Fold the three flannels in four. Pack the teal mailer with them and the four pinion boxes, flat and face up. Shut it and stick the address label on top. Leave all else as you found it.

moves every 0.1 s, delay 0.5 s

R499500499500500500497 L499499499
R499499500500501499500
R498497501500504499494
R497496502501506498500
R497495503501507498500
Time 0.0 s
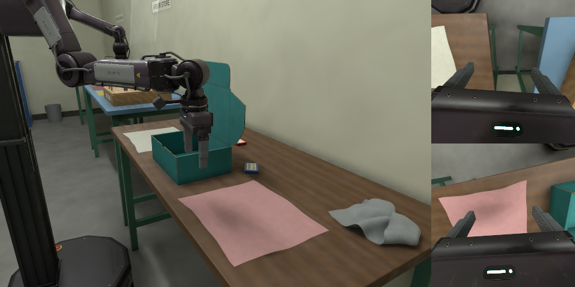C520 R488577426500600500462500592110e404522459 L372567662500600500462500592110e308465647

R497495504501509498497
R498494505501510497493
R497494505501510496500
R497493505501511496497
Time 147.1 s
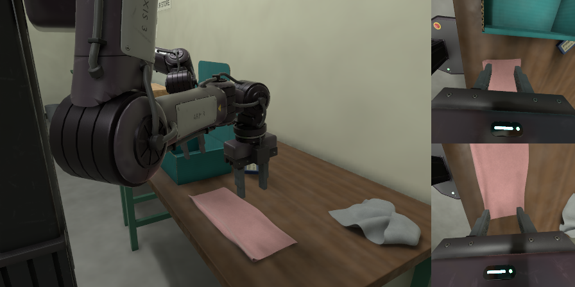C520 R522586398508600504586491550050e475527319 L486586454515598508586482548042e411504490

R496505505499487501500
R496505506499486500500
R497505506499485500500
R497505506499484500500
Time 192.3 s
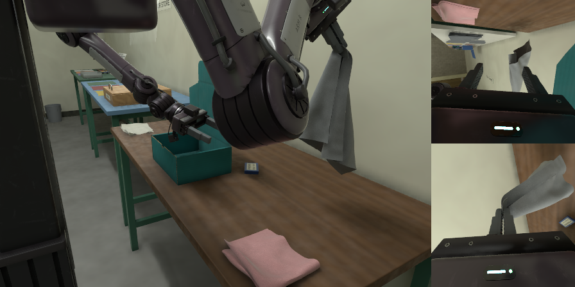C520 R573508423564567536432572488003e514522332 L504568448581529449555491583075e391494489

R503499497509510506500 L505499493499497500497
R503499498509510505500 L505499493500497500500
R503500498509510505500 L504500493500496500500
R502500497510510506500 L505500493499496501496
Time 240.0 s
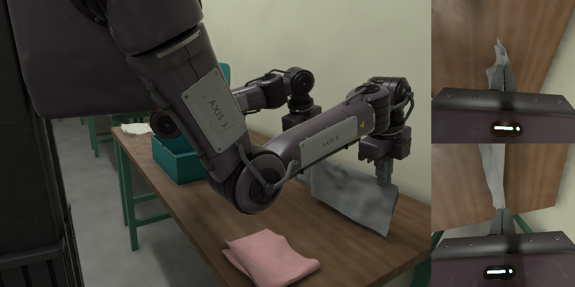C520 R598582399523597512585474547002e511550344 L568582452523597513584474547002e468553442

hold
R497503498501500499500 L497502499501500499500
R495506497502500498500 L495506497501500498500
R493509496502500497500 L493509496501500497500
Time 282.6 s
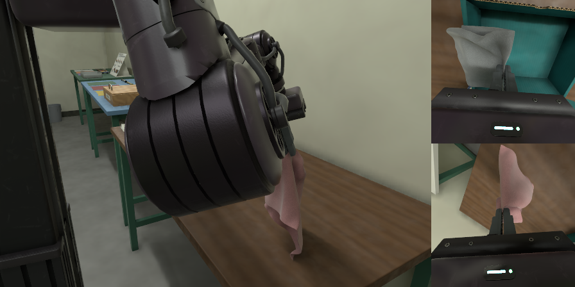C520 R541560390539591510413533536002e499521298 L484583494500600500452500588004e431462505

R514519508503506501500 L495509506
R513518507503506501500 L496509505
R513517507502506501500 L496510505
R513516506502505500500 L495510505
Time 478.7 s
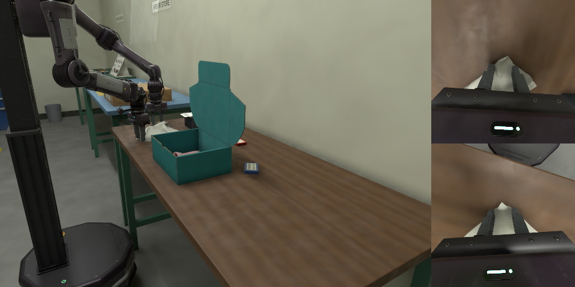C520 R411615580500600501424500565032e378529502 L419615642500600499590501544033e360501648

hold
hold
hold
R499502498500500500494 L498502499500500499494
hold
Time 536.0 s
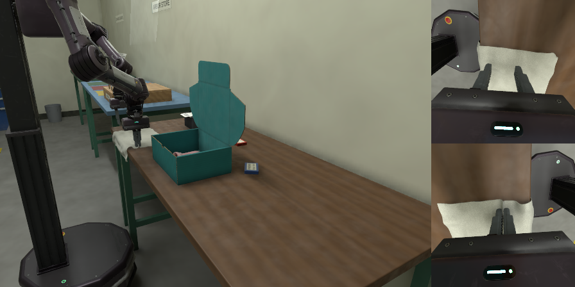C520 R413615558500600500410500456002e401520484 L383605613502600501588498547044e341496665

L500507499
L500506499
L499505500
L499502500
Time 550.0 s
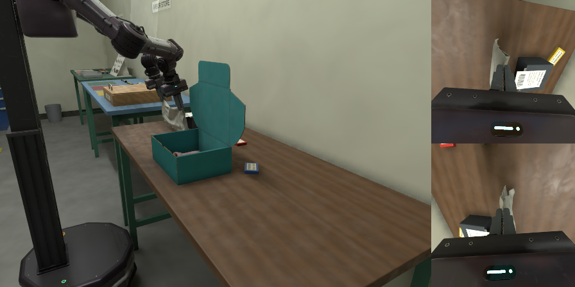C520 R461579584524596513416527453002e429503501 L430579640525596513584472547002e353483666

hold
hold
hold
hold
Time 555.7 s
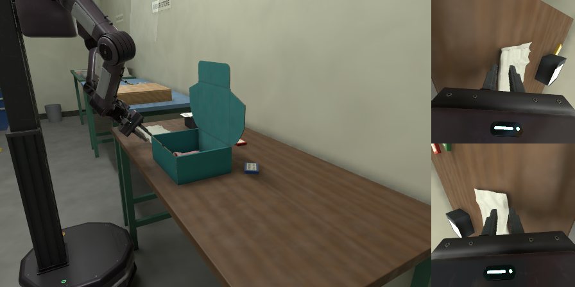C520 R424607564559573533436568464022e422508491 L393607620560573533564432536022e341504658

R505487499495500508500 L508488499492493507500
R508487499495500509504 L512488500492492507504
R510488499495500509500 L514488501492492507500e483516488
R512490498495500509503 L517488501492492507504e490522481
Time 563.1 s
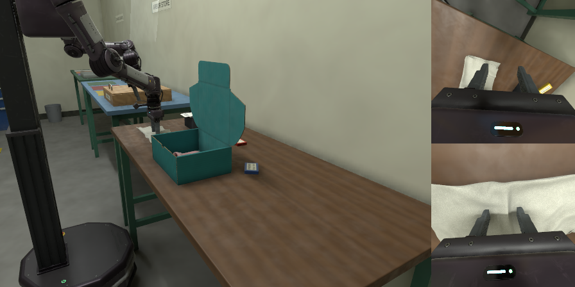C520 R425615602500600500452500588051e399522527 L402578650521597511563478574055e313510657

R499501498500500500494
hold
hold
hold
R499501498500500501494
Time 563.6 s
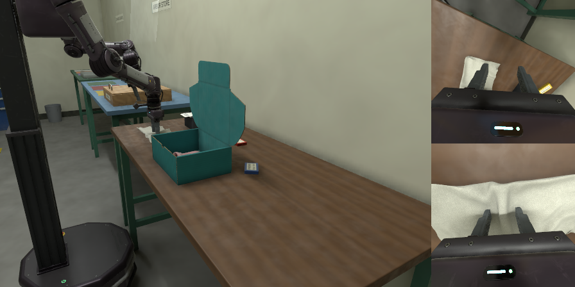C520 R425615602500600500452500588046e399522527 L402578650521597511563478574055e313510657

hold
hold
hold
R499501498500500500493
hold
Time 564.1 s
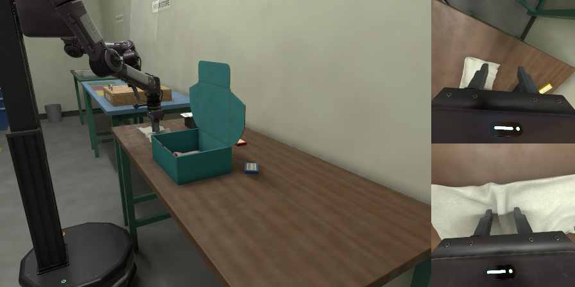C520 R425615602500600500452500588041e399522527 L402578650521597511563478574055e313510657

hold
hold
R499501497500500500495
hold
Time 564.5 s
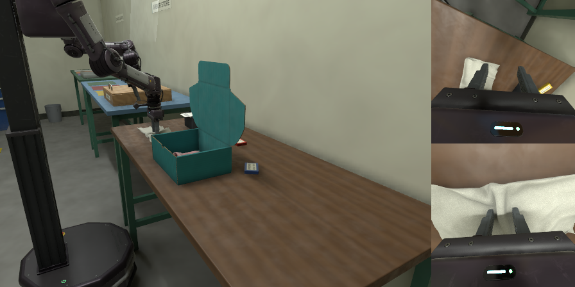C520 R425615602500600500452500588029e399522527 L402578650521597511563478574055e313510657

hold
R500501497500500500493
hold
R499501498500500500494
hold
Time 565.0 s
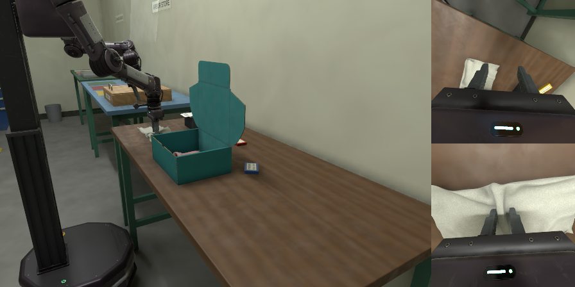C520 R425615602500600500452500588024e399522527 L402578650521597511563478574055e313510657

R499501498500500500495
hold
R499501498
R499501498500499500495
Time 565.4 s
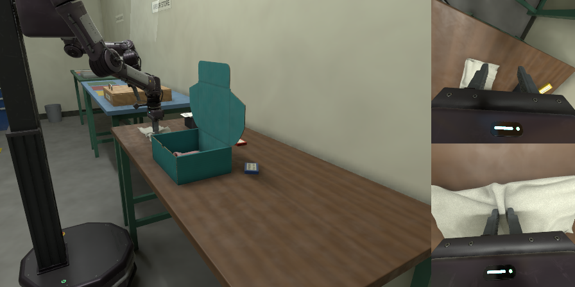C520 R425615602500600500452500588013e399522527 L402578650521597511563478574055e313510657

R499501498500499500495
hold
hold
hold
hold
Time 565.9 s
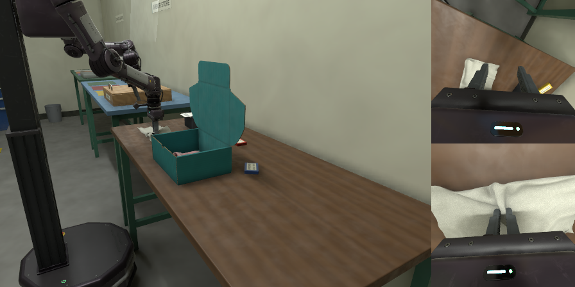C520 R425615602500600500452500588010e399522527 L402578650521597511563478574055e313510657

hold
hold
L500499498
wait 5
R499500498
R499499498
R499499498
R499498498
R500496498
R500494499
R500492499
R500489498e502499499
R500486498e502500498
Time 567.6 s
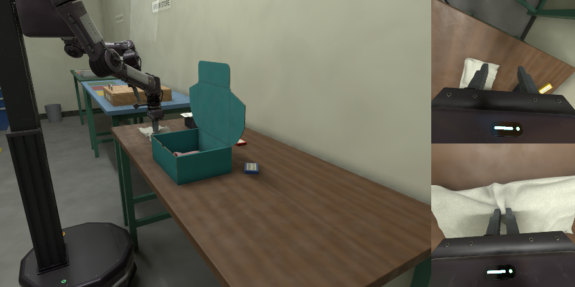C520 R425615602500600500451500587010e399522526 L402578650521597511563478574055e313510657

R500484498e499501498
R499484498500501499500e497501498
R500484498
R500485498
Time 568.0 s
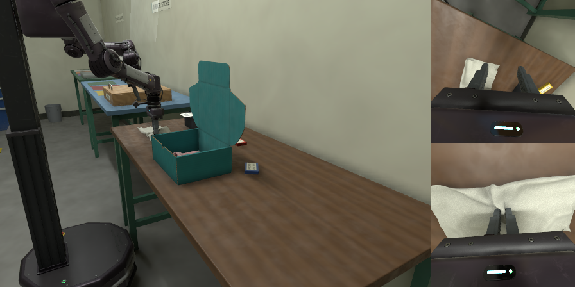C520 R425613602500600500451500587010e398523526 L402578650521597511563478574055e313510657

R500488498
R499490499
R500494499
hold
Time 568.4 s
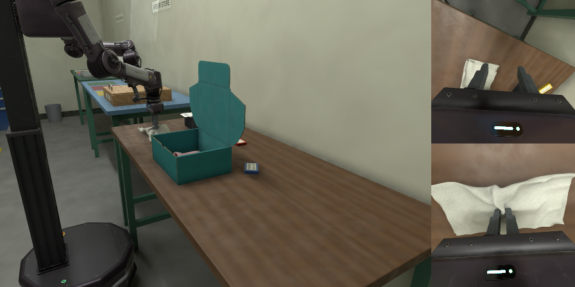C520 R425606602501600500452500588010e398523523 L402578650521597511563478574055e313510657

hold
hold
hold
hold
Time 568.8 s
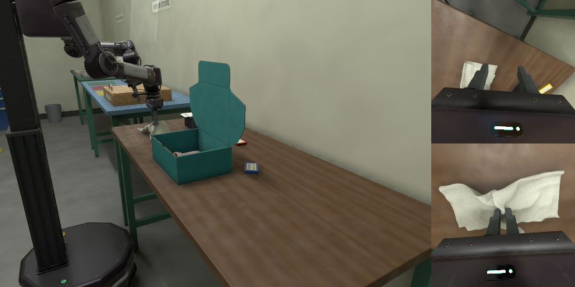C520 R425601601501600501452500588010e396524523 L402578650521597511563478574055e313510657

R499499498
R499499497
hold
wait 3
R500501499
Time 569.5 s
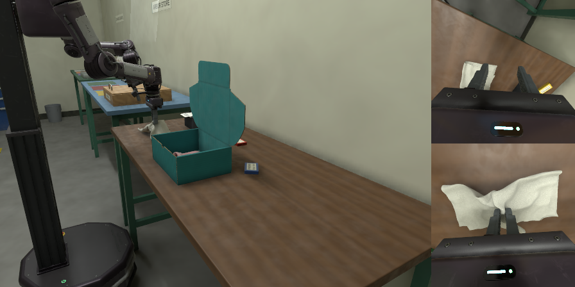C520 R425600601501600500452500588010e396524523 L402578650521597511563478574055e313510657

R500503499
R500505499
R499506499
R499507499
R500508499
R500508499
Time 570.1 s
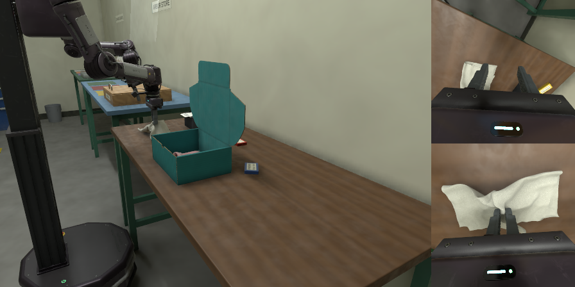C520 R425601601501600500452500588010e396524523 L402578650521597511563478574055e313510657

R499509499
R499509499500500501500
R499508499
R500508500
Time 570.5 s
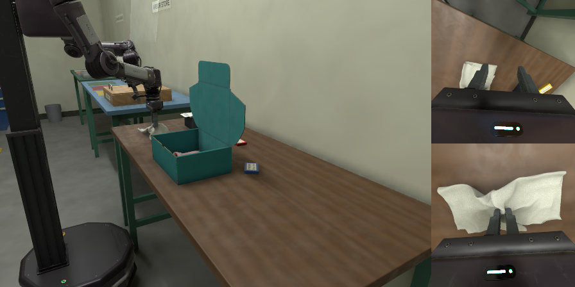C520 R425604601501600500452500588010e397524523 L402578650521597511563478574055e313510657

R500508499
R499507499
R499507499
R499506499
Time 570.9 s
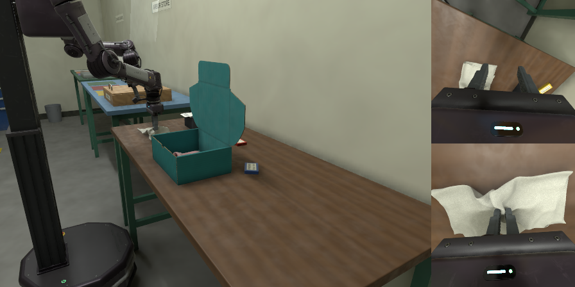C520 R425608601500600500452500588010e398523524 L402578650521597511563478574055e313510657

R499505498
R499506497
R499506497500500501510
R500502499500500500507
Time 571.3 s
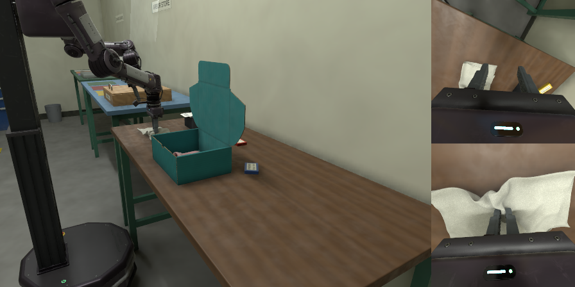C520 R425612602500600500452500588010e399523525 L402578650521597511563478574055e313510657

hold
hold
R499501498500500500506
hold
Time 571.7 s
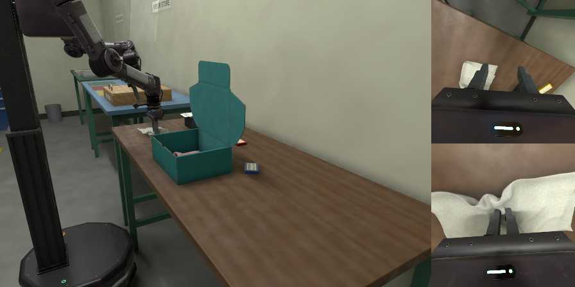C520 R425615601500600500452500588010e399522526 L402578650521597511563478574055e313510657

hold
hold
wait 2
R500501498500500500506
hold
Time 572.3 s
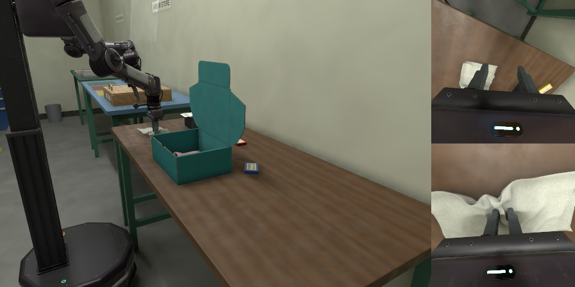C520 R425615602500600500452500588017e399522526 L402578650521597511563478574055e313510657

R500501498500500501507
hold
R499501498500500500506
hold
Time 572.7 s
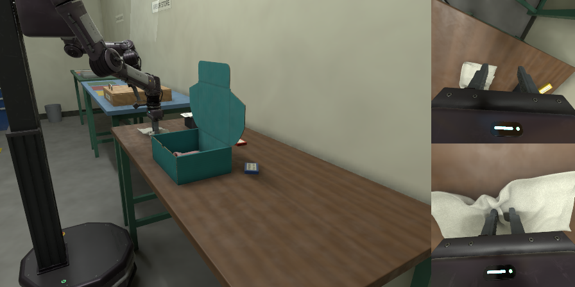C520 R425615602500600500452500588022e399522526 L402578650521597511563478574055e313510657

R500501497500500500507
hold
R499501497500500500506
hold
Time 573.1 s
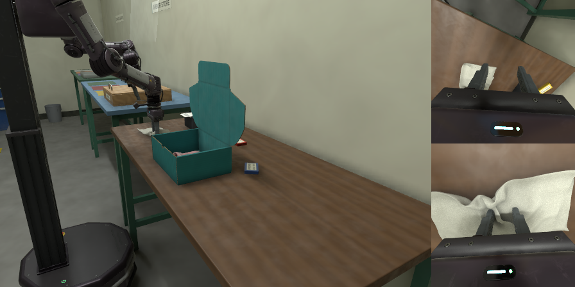C520 R425615602499600500452500588035e399522527 L402578650521597511563478574055e313510657

R499501497500500500507
hold
R500501498500500500506
hold
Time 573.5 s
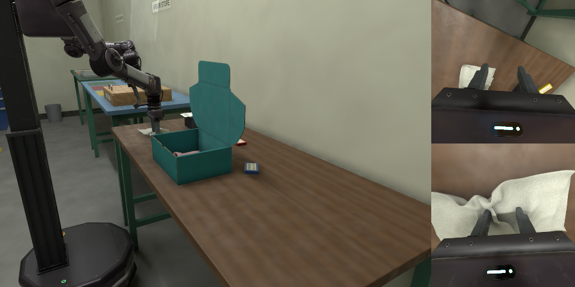C520 R425615602500600500452500588047e399522527 L402578650521597511563478574055e313510657

R499500498500500500507
hold
R500501498501500500506
hold
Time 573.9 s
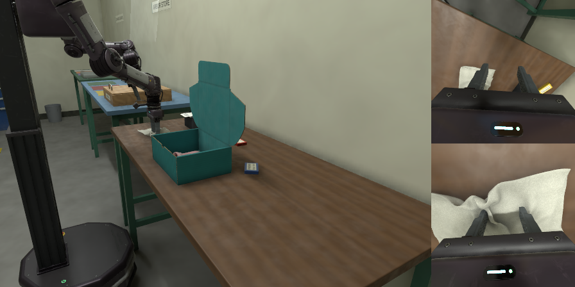C520 R425615602500600500452500588060e399522527 L402578650521597511563478574055e313510657

R499500497500500501507
hold
hold
hold
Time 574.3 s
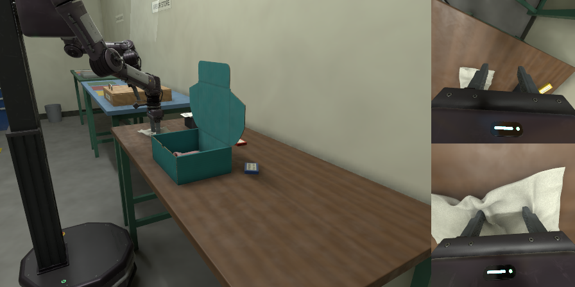C520 R425615602500600499452501588073e399522527 L402578650521597511563478574055e313510657

hold
hold
R500500498501500500496
R501497499
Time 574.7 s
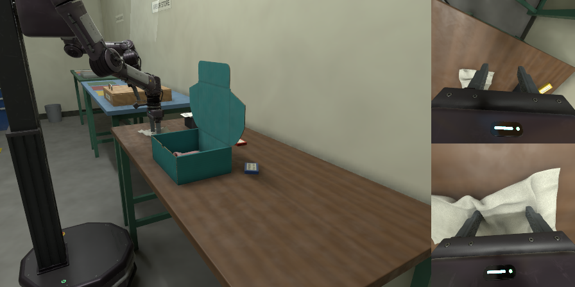C520 R425615601500600500452500588085e399522527 L402578650521597511563478574055e313510657

R501492499500500499491
R502485500501500499490
R503480501501500499500
R504478501501500499500
R503478501501500499495
R503481501
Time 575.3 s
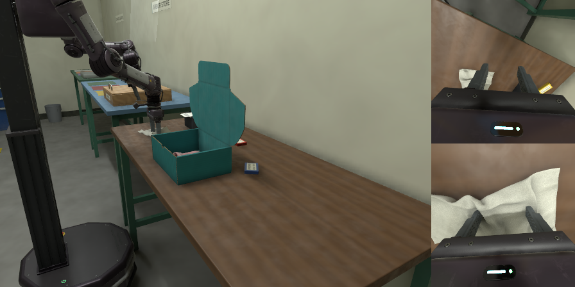C520 R425614601500600500452500588085e399522526 L402578650521597511563478574055e313510657

R503485501500500499500
R501492500
R500497499
hold
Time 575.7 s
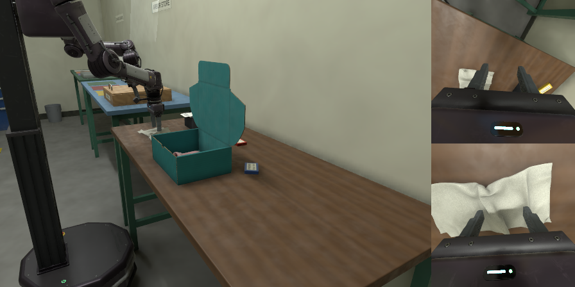C520 R427607602501600501452500587075e398523524 L402578649521597511563478574055e313510657

hold
R498502495500500500497
R498505491
R498508488500500501500
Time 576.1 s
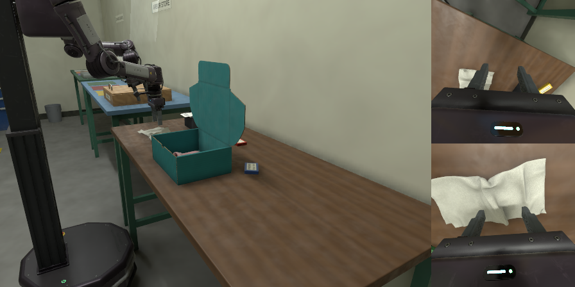C520 R428600603503600501452500587070e397523524 L402578650521597511563478574055e313510657

R498509487500500502500e504500495
R497510486499500501494
R498511487499500501491
R498511489
R498510492
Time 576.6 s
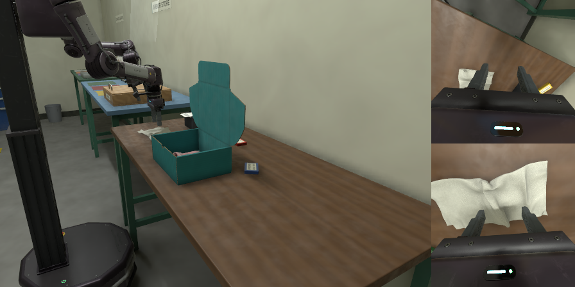C520 R427602601503600501452500587070e397524522 L402578650521597511563478574055e313510657

R498510495
R499510498
R500509499
R500509499
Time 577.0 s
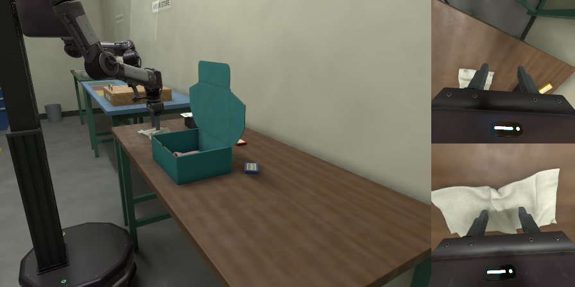C520 R426606596501600500451500587058e397524519 L402578649521597511563478574055e313510657

R500507499
R500505499500500500505
hold
hold
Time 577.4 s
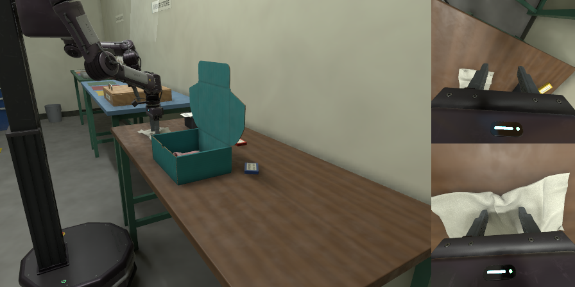C520 R426611594500600500452500587058e398524518 L402578649521597511563478574055e313510657

hold
R499500498
hold
R500500499500500500506
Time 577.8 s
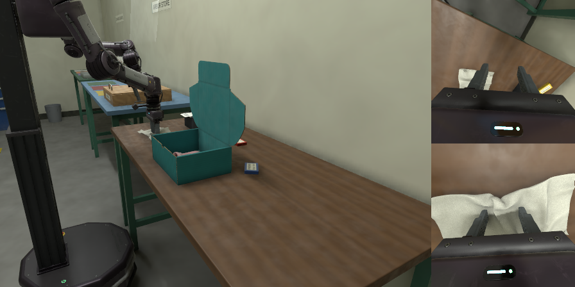C520 R426615594500600500452500587058e399524520 L402578650521597511563478574055e313510657

hold
R499499499500500500505
hold
R500500499501500500506
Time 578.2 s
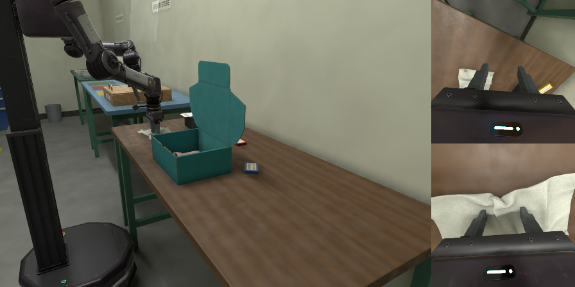C520 R426615594500600500452500587063e399524520 L402578650521597511563478574055e313510657

hold
R500499498500500500505
hold
R499500499500500500506
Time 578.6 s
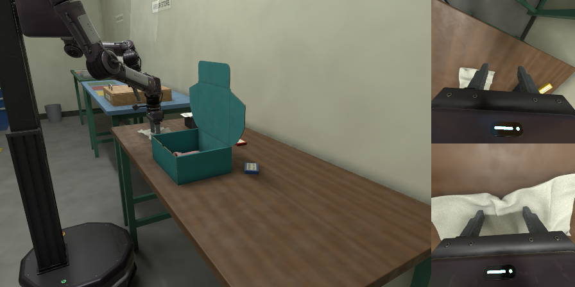C520 R426615594500600500452500587074e399524520 L402578650521597511563478574055e313510657

hold
R499499499500500500506
hold
R500500499500500500505
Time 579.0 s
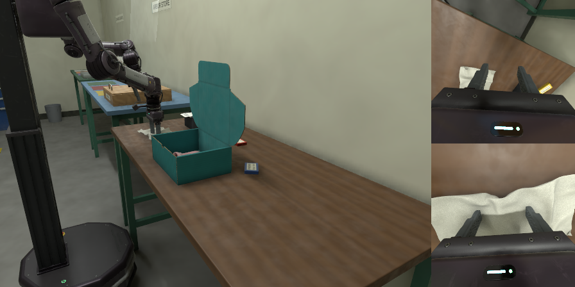C520 R426615594500600500452500587085e399524519 L402578650521597511563478574055e313510657

hold
R500499498
hold
hold
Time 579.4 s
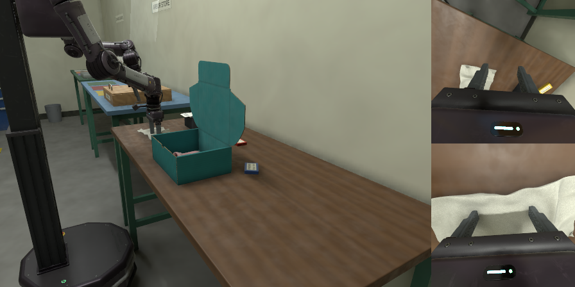C520 R426615594500600500452500587097e399524520 L402578650521597511563478574055e313510657

R499495499
R499490499
R500486499
R500484499500500500492
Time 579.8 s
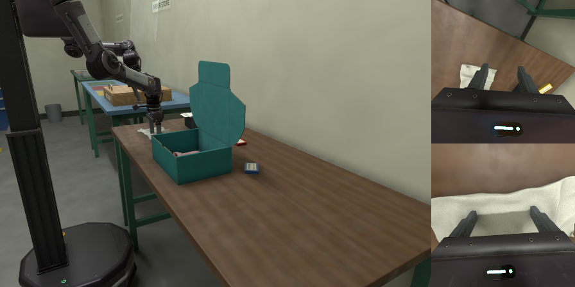C520 R426615594500600500452500587102e399524520 L402578650521597511563478574055e313510657

R501484499
R502484500500500500484
R503483500
R505483501500500500486
